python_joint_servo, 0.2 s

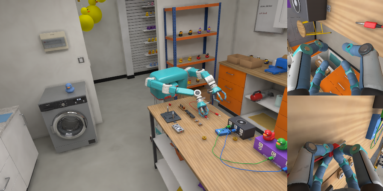R joints 100 18 -88 48 -120 62 -63, 732 -69 21, 71 -12 -70, 36 -78 51, 5, tips 0 -14 121, 5 0 115, 0 5 116, -16 0 122. L joints 110 14 -84 23 -101 62 -94, 760 83 142, 69 6 -72, -45 -74 -50, 40, tips 0 27 123, 27 0 123, 0 -27 123, -27 0 123. Torso joints 323. Base. Camera 1793 -1092 927, -83 35 -43, 43 90 -9
right.servo_j([1.746, 0.320, -1.535, 0.840, -2.087, 1.088, -1.095])
right.gripper.move(0.005)
right.move_thumb(0.000, -0.014, 0.121)
right.move_index(0.005, 0.000, 0.115)
right.move_middle(0.000, 0.005, 0.116)
right.move_ring(-0.016, 0.000, 0.122)
left.servo_j([1.921, 0.244, -1.473, 0.407, -1.765, 1.090, -1.632])
left.gripper.move(0.040)
left.move_thumb(0.000, 0.027, 0.123)
left.move_index(0.027, 0.000, 0.123)
left.move_middle(0.000, -0.027, 0.123)
left.move_ring(-0.027, 0.000, 0.123)
torso.move(0.323)
base.move(0.000, 0.000, 0.000)

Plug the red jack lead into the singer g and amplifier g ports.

right.servo_j([1.773, 0.334, -1.521, 0.844, -2.064, 1.109, -1.120])
right.gripper.move(0.000)
right.move_thumb(0.000, 0.013, 0.100)
right.move_index(-0.021, 0.000, 0.091)
right.move_middle(0.000, -0.022, 0.091)
right.move_ring(0.023, 0.000, 0.085)
left.servo_j([1.921, 0.249, -1.474, 0.417, -1.766, 1.091, -1.626])
